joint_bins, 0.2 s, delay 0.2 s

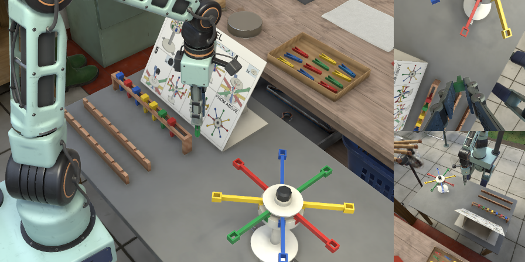R joints -43 11 -38 117 9 55 48, 421 62 280, 0 0 -100, -73 -68 0, 20. Torso joints 392. Base. Camera -121 -688 1152, 41 57 -71, 82 -58 0

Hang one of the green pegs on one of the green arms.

145 117 122 134 120 130 75 0 128 128 128 128
